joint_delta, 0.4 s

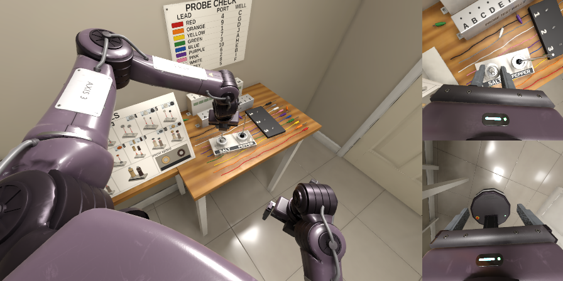R joints -2 1 -29 117 0 -115 29, 371 -57 90, 0 0 -100, 0 -100 0, 110. L joints 103 42 -123 90 -58 -17 -15, 606 302 131, 40 22 -89, 48 -88 0, 34. Torso joints 788. Base. Head 33 49. Camera 121 44 675, 54 36 -76, 55 -84 0

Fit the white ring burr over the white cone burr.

R499501500500500501500500 L421473479448582472484496 B500500500
